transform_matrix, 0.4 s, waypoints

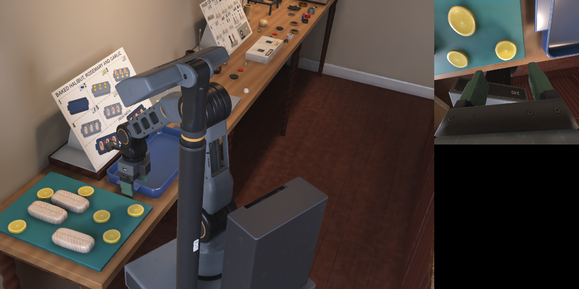R 368 36 1003, 0 0 -100, 42 -91 0, 68. Base. Camera -684 676 1993, 61 -56 -56, -64 -76 6
matrix: 0.909 0.416 -0.001 0.368 0.416 -0.909 0.000 0.036 -0.002 0.000 -1.000 1.003; gripper: 0.068
base: 0.000 0.000 0.000

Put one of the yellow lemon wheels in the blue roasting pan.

matrix: 0.905 0.424 -0.001 0.367 0.424 -0.905 -0.001 0.037 -0.002 0.000 -1.000 0.906
base: 0.000 0.000 0.001
